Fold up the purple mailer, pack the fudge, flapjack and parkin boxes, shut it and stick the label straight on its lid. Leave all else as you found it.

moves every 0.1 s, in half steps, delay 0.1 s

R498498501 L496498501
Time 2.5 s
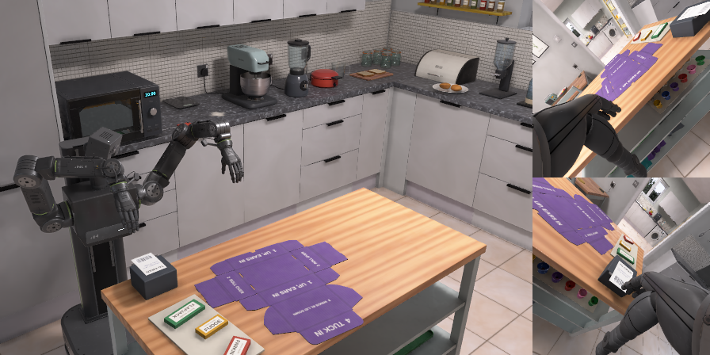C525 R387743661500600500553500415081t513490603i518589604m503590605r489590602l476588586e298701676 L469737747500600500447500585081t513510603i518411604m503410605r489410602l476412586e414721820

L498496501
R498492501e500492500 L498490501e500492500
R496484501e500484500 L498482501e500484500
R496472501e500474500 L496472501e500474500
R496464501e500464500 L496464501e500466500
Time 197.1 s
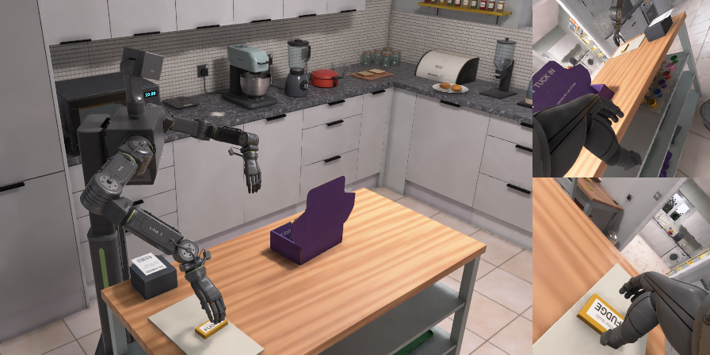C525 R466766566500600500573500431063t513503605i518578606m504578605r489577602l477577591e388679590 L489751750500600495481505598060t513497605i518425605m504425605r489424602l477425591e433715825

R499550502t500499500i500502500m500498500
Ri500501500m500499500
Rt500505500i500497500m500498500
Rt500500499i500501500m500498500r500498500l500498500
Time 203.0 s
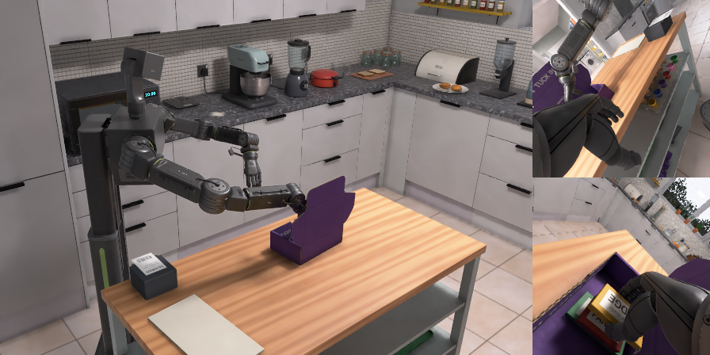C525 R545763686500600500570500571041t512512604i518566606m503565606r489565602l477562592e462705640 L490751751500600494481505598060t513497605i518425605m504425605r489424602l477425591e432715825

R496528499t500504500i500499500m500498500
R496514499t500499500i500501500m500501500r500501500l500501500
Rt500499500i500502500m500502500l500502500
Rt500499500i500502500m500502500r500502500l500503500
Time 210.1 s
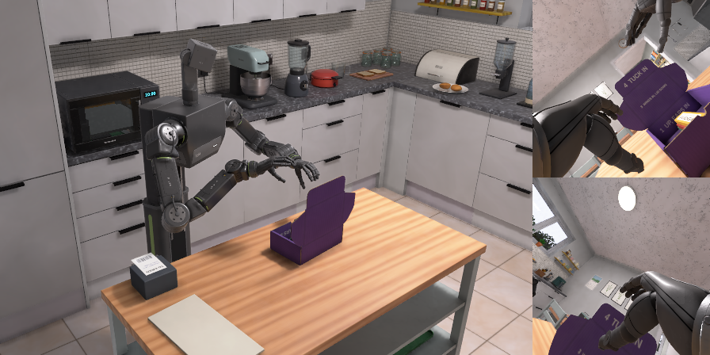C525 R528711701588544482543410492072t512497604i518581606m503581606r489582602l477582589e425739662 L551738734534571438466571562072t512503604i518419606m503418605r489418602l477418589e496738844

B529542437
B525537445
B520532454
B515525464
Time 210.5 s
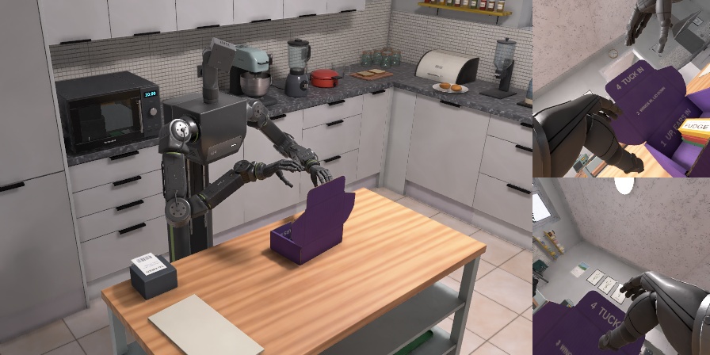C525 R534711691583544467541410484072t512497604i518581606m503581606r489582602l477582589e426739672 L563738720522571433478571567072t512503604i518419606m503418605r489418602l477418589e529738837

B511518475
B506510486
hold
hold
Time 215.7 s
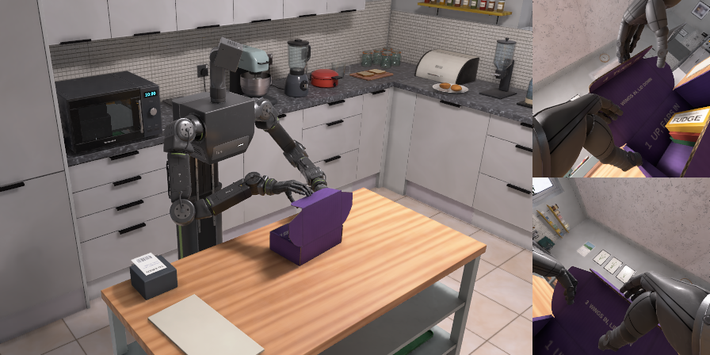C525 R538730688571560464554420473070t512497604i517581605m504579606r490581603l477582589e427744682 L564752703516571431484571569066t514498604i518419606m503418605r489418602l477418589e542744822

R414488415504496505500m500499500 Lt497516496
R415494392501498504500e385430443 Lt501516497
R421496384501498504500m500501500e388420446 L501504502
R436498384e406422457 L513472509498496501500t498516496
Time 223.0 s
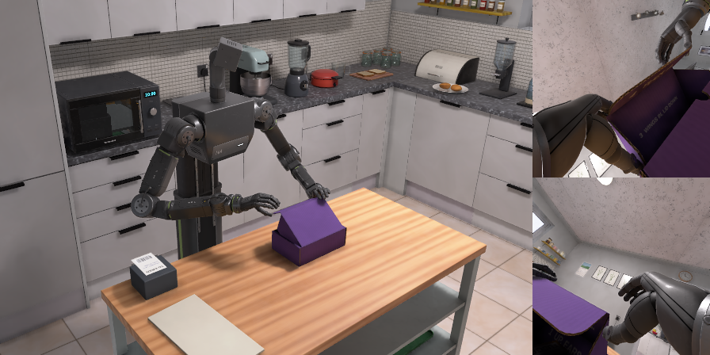C525 R513735679587548489542415467053t513508604i518573605m504573605r490572602l477573592e392744693 L562749705522525406519594529080t511505605i518412605m503413605r489412602l477414587e534748822

R571492577522492510500 Lt506513495i499503501
R590498584519492509500m500499500e604522471 Lt506514495
R599502587516490510500e619528487 Lt506515494
R606504587516490510500e628528501 Lt506516494
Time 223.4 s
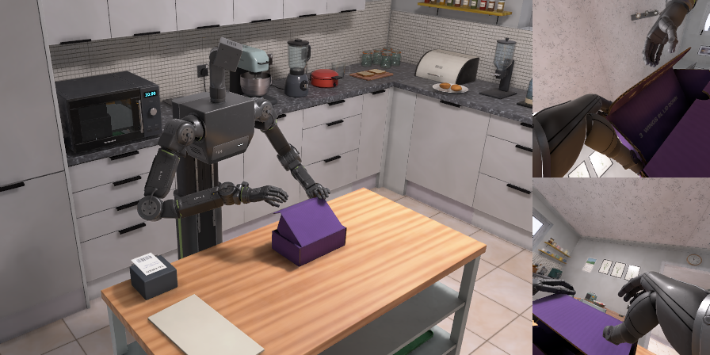C525 R522734690585552498547422459050t513508604i518571605m504571605r490572602l477573592e402745689 L562749705522525406519594529080t511504605i517411604m503413605r489412602l477414587e534748822

R597504579513492509500e619526512 Lt506517494
R567502557 Lt506517493i500504501
R536500531 Lt506518493
hold
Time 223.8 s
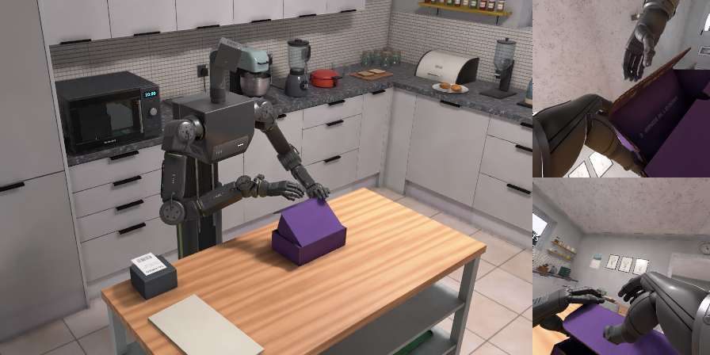C525 R538735703582556505552428455050t513508604i518571605m504571605r490572602l477573592e420749690 L562748705522525406519594529080t512505605i517412605m503413605r489412602l477414587e534748822

R502498501 Lt506519492
Lt506520492i500502501
hold
Lt507521491i500502501
Lt507521491
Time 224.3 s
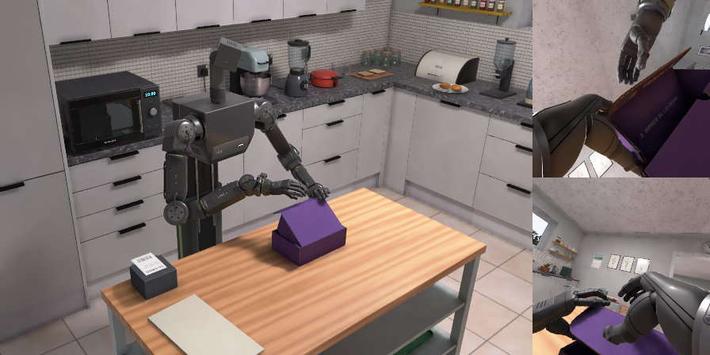C525 R539735704582557506553428455050t513508604i518571605m504571605r490572602l477573592e422750690 L562748705522525406519594529080t512506605i518413605m503413605r489412602l477414587e534748822

R501500498 Lt507521491
hold
Lt507522491
hold
Li500502501
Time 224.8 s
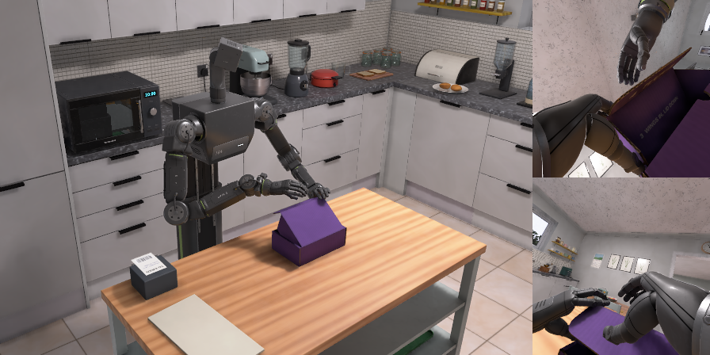C525 R539735704582557506553428455050t513508604i518571605m504571605r490572602l477573592e422750690 L562748705522525406520594529081t512506604i518413605m503413605r489412602l477414587e534748822

hold
R502500499
R514516490502504501500
R529536479504510505500
R537548470507512508500 Lt508521491
R534548469510510512500
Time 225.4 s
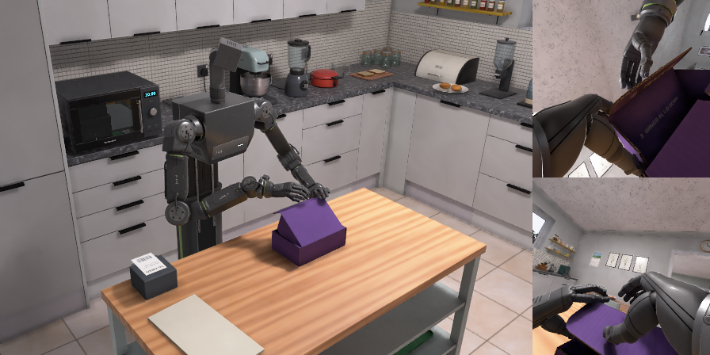C525 R542738702582557504552429453050t513508604i518571605m504571605r490572602l477573592e424750691 L562748705522524406520594529081t512507604i518413605m503413605r489412602l477414587e534748822

R528542469512506513500 Li500501500
R526540469513502515500
R520530475510500512500t498500501
R512520486506500507500 Li500498500
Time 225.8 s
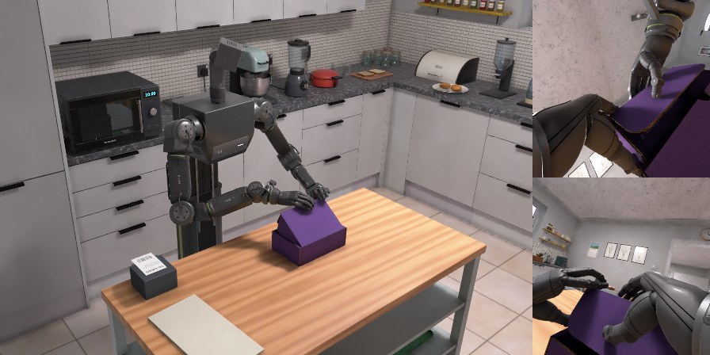C525 R547746697577564506556437446051t514508604i518571605m504571605r490572602l477573592e428750691 L562748705522524405520594529080t512507604i518416606m503413605r489412602l477414587e534748822

hold
Rt497500500 Li500497499
Rt496500500
hold
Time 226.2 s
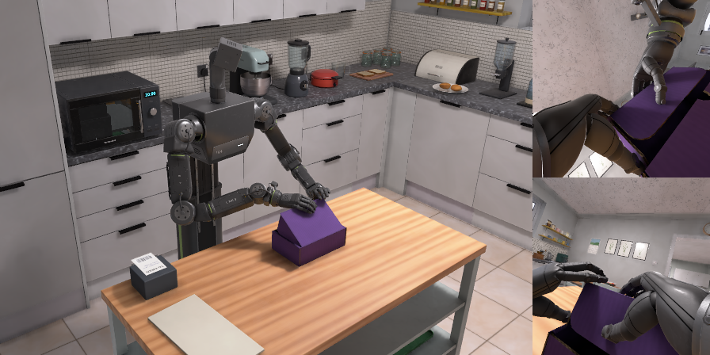C525 R547747696576564507557438446050t514508605i518571605m504571605r490572602l477573592e429750690 L562748705522525406520594529081t513506604i518413605m503413605r489412602l477414587e534748822

hold
R502506499t496500499
R502508499 Lt508521490
R500514500
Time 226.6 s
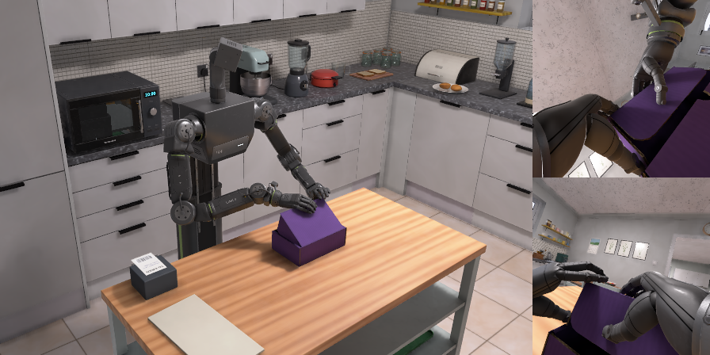C525 R547747696576564507557438445050t513508605i518571605m504571605r490572602l477573592e429750691 L562748705522525406520594529081t513506604i518413605m503413605r489412602l477414587e534748822

R500518500
R499520502t496499500 Lt508522490
R499522502 Lt508523489
R495526506 Lt508524489
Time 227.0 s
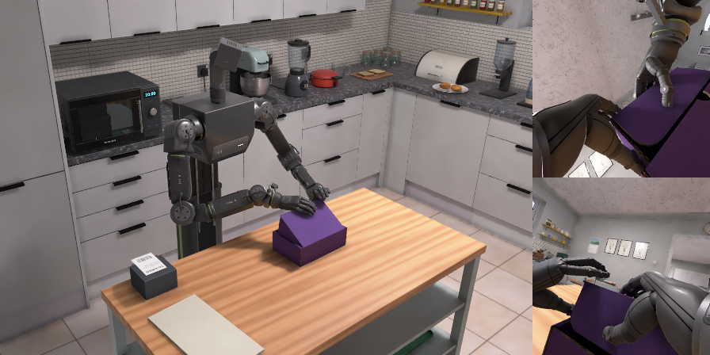C525 R547749696576564507557438446051t512507604i518571605m504571605r490572602l477573592e428750692 L562748705522525406520594529080t513506605i518413605m503413605r489412602l477414587e534748822

R495526506501500504500r500499500e493502506 L506506500502502506500
R496520507504504513500t497501500e504494493 L530494503507504515500
R494510508508508525500 L551482503512504526500t503510497i500502501r500502500l500501501
R495504510510510533500t499504500i500499500r500499500l500497500 L561478507519500530500t498496501i500504501m500502500
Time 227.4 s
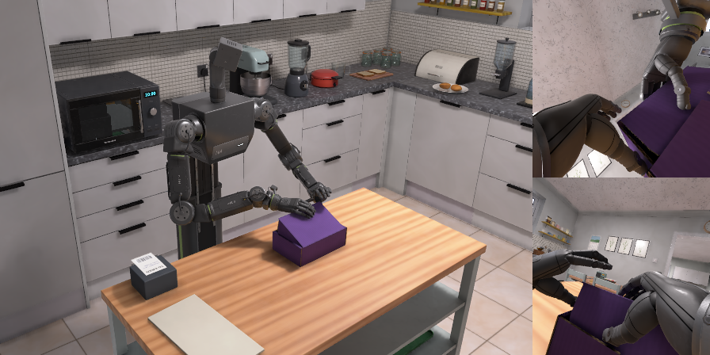C525 R546753697574567506558441444053t511506604i518571605m504571605r490573602l477573592e427751693 L564747705519527406517594530081t518508604i518413605m503413605r489413602l477414587e536748822

R493504511509510537500t503509500i500496500m500498500l500494500 L557476510528496529500t493483503i500509502m500504500r500505500l500504502
R493504512507510538500t503508500 L543476510532494524500t496466503i499515503m500508501
R491508513505510538500t502507500i500495500m500496500l500499500 L530480510537492518500t499469500i499512501m500508500r500504500l500502501
R493512512505510536500t501505500i500495500m500495500l500499500 L523484508540490515500t499511497i500490497m500502499l500502501
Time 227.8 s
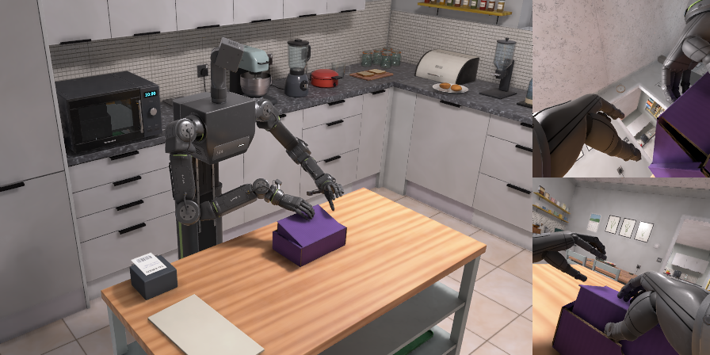C525 R546754699560580506565456438043t513513605i517567605m504571605r490573602l477568592e432749690 L573745706515543411501590544050t514486607i517428608m503419606r489418602l477419589e544741825

R497514509502508535500t500503500i500497500 L523486508542490514500t499517497i501492497m500504499r500505500l500505502
R498520507500506529500t500500499i500499500 L523488508542488514500t499510498i501502498m500508500r500509500l500505502
R499522504499506523500t500498500i500501500m499496500 L523488508542488514500t500501500i500499500m500503501r500503500l500502501
R497524505498506520500t500495500i500503500m499497500l500501500 L523488508542488514500t500501499i500498499m500501500l500503501
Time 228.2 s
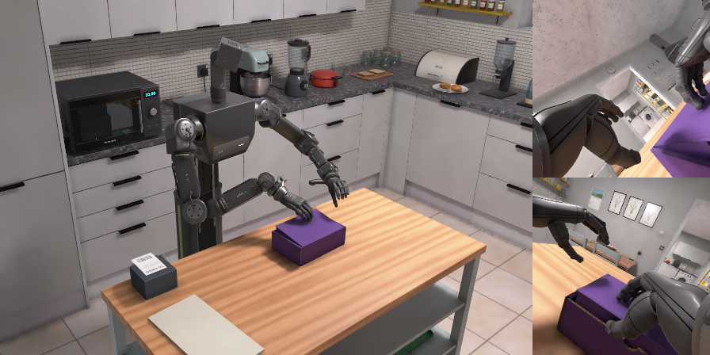C525 R545757700544590504569469435039t513516604i517564605m504570605r490572602l477568592e439748690 L577744708516564424491577563055t513494605i518426606m504426605r489425602l477424591e553731828

R497522505496504516500i500505500m500501500l500505500 L519488509539490513500t500498500i500501499m500503500r500504500l500503500
R497516503497502511500t500501500i500499500m500495500l500499500 L514492506i500502500r500505500
Rt500496500i500504500m500501500r500499500l500503500 Li500505500l500501500
L501498502t500490499i500506500m500502499
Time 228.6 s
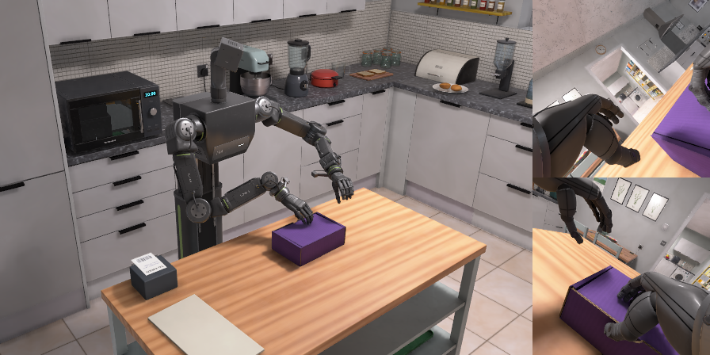C525 R545760701536593502570474434044t513512604i517567605m504570605r490572602l477570592e443747692 L581743709514578439482562576052t513492605i518426606m504429605r489429602l477427592e562718828

L498498501502500499500t500501500i500499500m500501500
Lt500502500i500501500
Lm500499500
Rr499499500 Lt500499500i500500499m500501500r500501500
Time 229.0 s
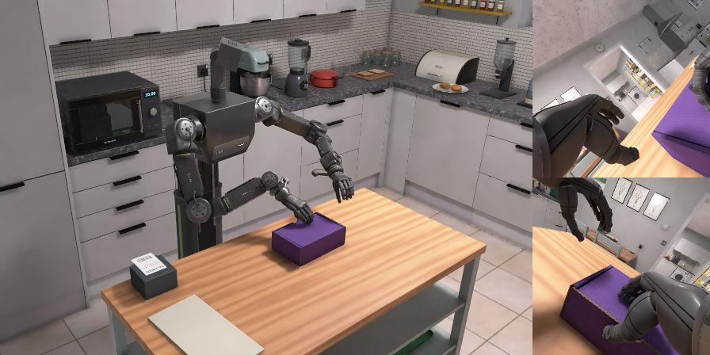C525 R544760701536593501570474434050t513508604i518570605m504571605r490572602l477573592e443747692 L581742709514579440482562577050t513491605i518429605m504430605r489429602l477427592e563717828

R490478495492502494500e495496489 L493498490511502503500t500498500i500504500m500503500r500503500l500503500
R478448490483502486500t500501500i500499500m499499500l500499500 L487496479526504505500t500493500i500503500m500502500r500506500l500506500
R455432476475502480500t500504500i500498500m500499500r500498500l500498500 L484492469540508507500t500501500i500501500r500502500l500503500
R432438462473502481500t500509500i500496500m500498500r500497500l500497500 L484492467546510507500t500496500i500505500m500505500r500504500l500502500
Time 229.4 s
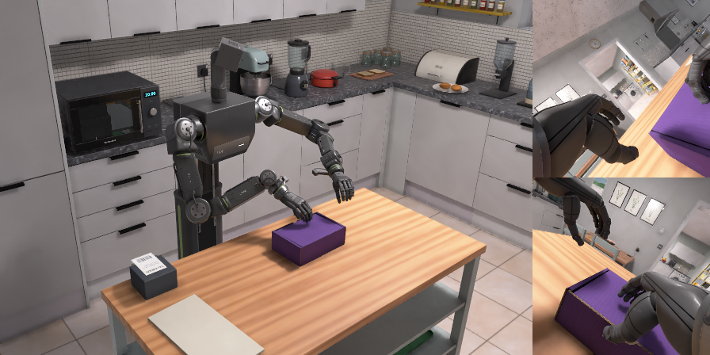C525 R543756700540592496568468435049t513509604i518570605m503570605r489571602l477572592e442747691 L580743708512583446482555581043t513488605i518431605m504432605r489433602l477432592e565715825

R407458447473504485500t500502500i500498500m500497500e406490459 L490492474548512506500t500496500r500504500l500503500
R391476435474506489500t500503500i500497500r500497500l500498500e384482456 L501494483545516505500t500496500i500505500m500505500r500505500
R380486428476506490500t500499500i500499500m500499500r500499500l499500500e365472455 L515498495545518505500t500497500m500501500l500504500
R377492424476506490500t500501500i500499500r500497500l500497500e354460460 L532502509543522504500t501486497i500508499m500504499r500502500
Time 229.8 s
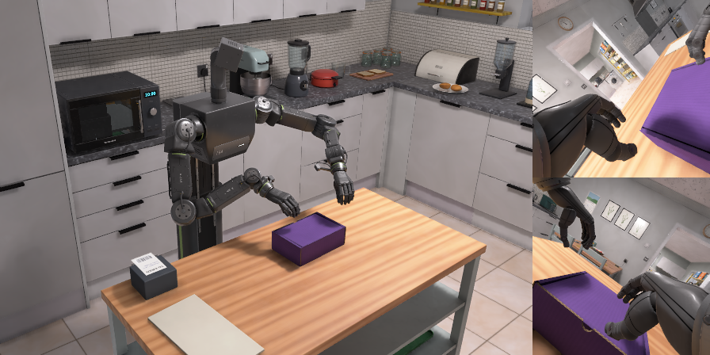C525 R529749691547587482564453439041t513514605i517566605m503568605r489567602l477569592e429746685 L579742704506595469487532594035t513485605i518436605m504437605r489437602l477435592e571706815

R374494423477506492500t500506500i500497500m500498500e349448464 L547504523540526502500t500498500i500503500m500502500
R374496423477506492500t500502500m500497500r500497500e349432470 L561508536538530501500t500491498i500505499m500504499
R374496423477506492500t500502500m500499500l500498500e353418476 L575510548535534500500t499505501i500499501m500500501
R374496423479506494500t500499500m500499500l499500500e358400480 L586514558535536498500
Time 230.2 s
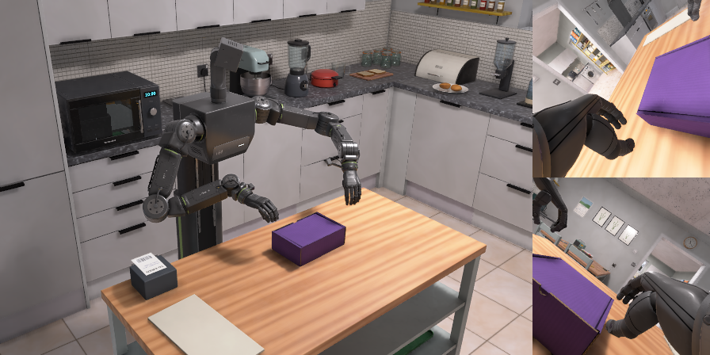C525 R509748677550581470559442444035t513517605i517564605m503566605r489564602l477566592e405738679 L587744709502600491500509600022t513476604i518442605m504441605r489439602l477437592e573700809

R374498423482504495500i500499500r500498500l500498500e369382481 L593516566533538498500
R376498422484504496500t500505499i500497499m500498499r500497500l500497500e384364483 L596516567533538498500i500499500
R377500424487502500500t500502500i500497500m500497500 L575512555525530499500
R376500422490502503500t500502500i500499500m500499500r500497500l500497500 L543506533
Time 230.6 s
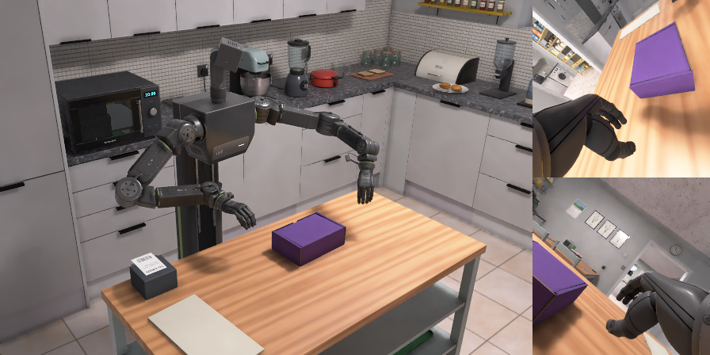C525 R489748664552576461556435448032t513519604i517562605m503564605r489562602l477564592e383720675 L603747719502600509521491597030t512482605i518440606m504439606r489439602l477437592e574698804

R376500422t500499500r500499500l500499500 L517502516508508498500
R376500422497500505500t500501500i500498500m500495500r500498500l500498500
R378500422502500508500t500503500m500499500
R378502420505500511500t500499500i501500500r500499500l500499500
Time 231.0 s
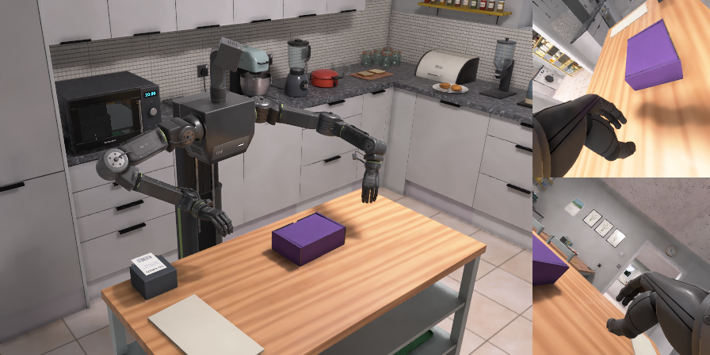C525 R469748652550576458557435450029t513519604i517560605m503561605r489560602l477561592e372692672 L606747722503599514526486595030t512482605i518439606m504439606r489439602l477437592e574697800

R377502418508500512500t500499500i501500500m500499500r500499500l500499500
R377502418508498512500t500504499i500498500l500499500
R401500436507500510500t500502500m500497500
R438500460t500503500m500499500
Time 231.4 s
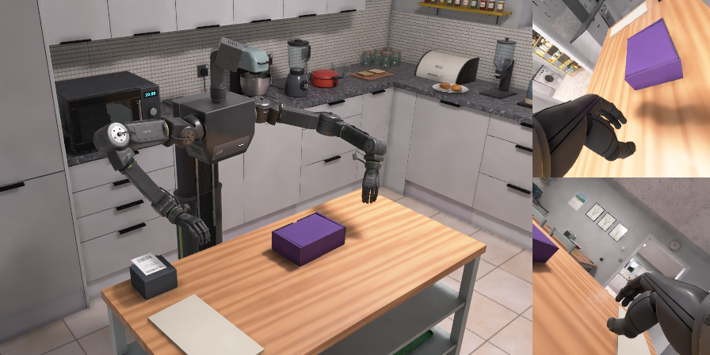C525 R450748639546580462562440449026t513521604i518559605m503560605r489558602l477560592e374667672 L606747722504599514526486595030t512482605i518439606m504439606r489439602l477437592e574697800

Rt500498500
Rt500501500i500499500m500499500
Rt500499500i500500501
Ri500501500
Ri500501500m500499500
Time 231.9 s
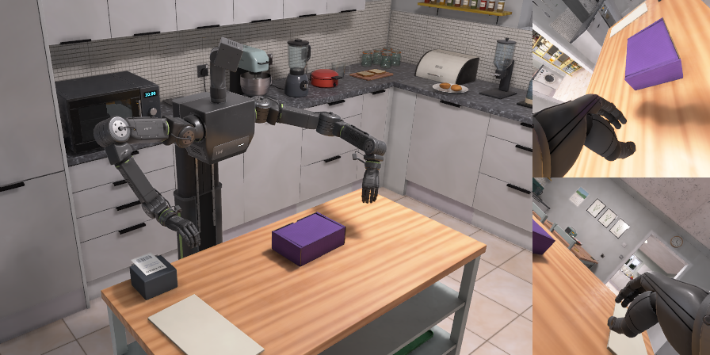C525 R445749635544582463562442447025t513521604i518558605m503558605r489558602l477560592e375662673 L606747722504599514526486596030t512482605i518439606m504439606r489439602l477437592e574697800

hold
R497498505 L501498504
Ri500499500
hold
hold
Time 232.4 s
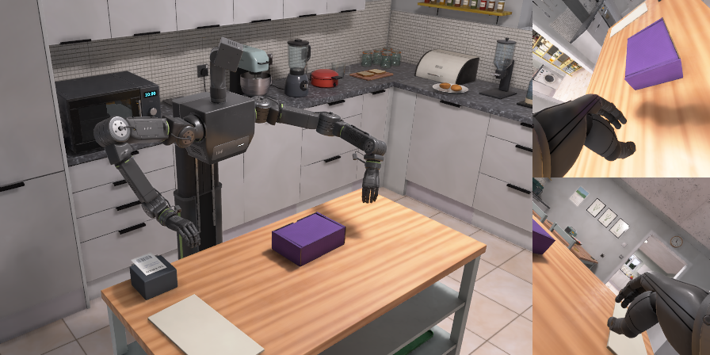C525 R445749636544582463562442447024t513521604i518558605m503558605r489558602l477560592e375662673 L607747722504599514526486595030t512482605i518439606m504439606r489439602l477437592e574697800

hold
B499499498
B492495486
B481488468
B471482452
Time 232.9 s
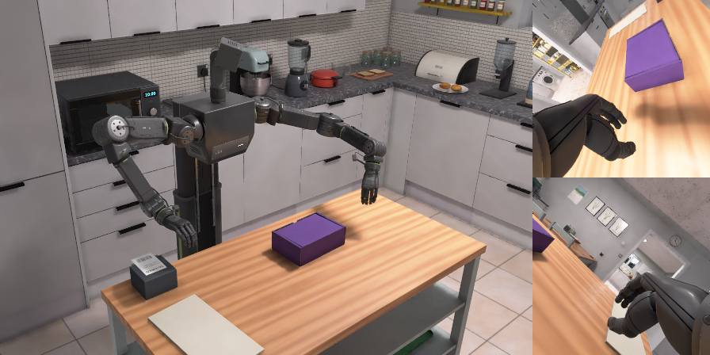C525 R440749636543582462561443446024t513521604i518557605m503558605r489558602l477560592e373662674 L604748719503599514529486595030t512482605i518439606m504439606r489439602l477437592e573697799

B467478444
B467478444
B472482453
B483489471
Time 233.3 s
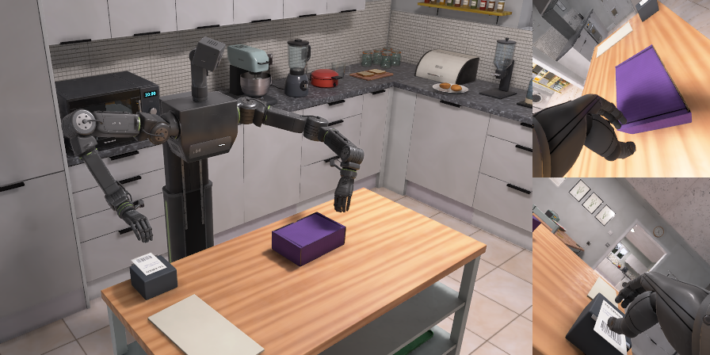C525 R396749645537582455550442436024t513521604i518557605m503558605r489558602l477560592e337662695 L571746698507599513544485588030t512482605i518439606m504439606r489439602l477437592e557697781

hold
hold
hold
hold
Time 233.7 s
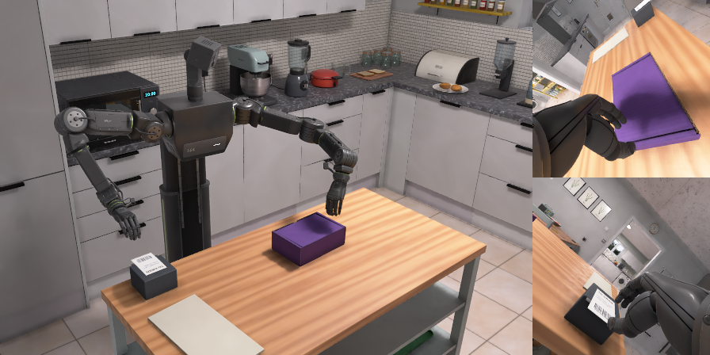C525 R395748646535582455550443435024t513521604i518557605m503558605r489558602l477560592e334662697 L571748696506599513546486588030t512482605i518439606m504439606r489439602l477437592e555697779

hold
hold
hold
hold
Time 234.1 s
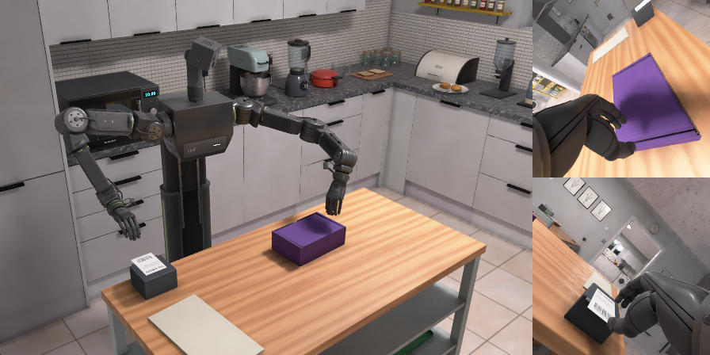C525 R393749646535582454550442435024t513521604i518557605m503558605r489558602l477560592e334662697 L570747696507599513546486588030t512482605i518439606m504439606r489439602l477437592e555697779

hold
hold
hold
R501518496486500489500
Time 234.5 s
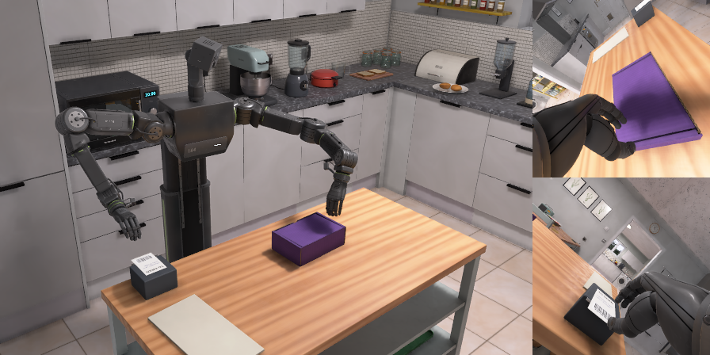C525 R394749646535582455550443435024t513521604i518557605m503558605r489558602l477560592e334662697 L570747696506599513546486588030t512482605i518439606m504439606r489439602l477437592e555697779

R505536488473500481500
R509554481465500473500
R510556478462500472500
R514552477467500474500
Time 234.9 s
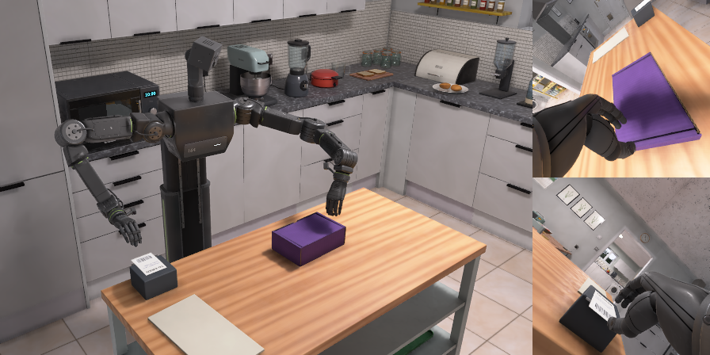C525 R395754643543571444543430444024t513521604i518557605m503558605r489558602l477560592e331673697 L570747696507599513546486588030t512482605i518439606m504439606r489439602l477437592e555697779

R518542476471500480500
R525532472478500484500
R526522469484500488500
R520512475
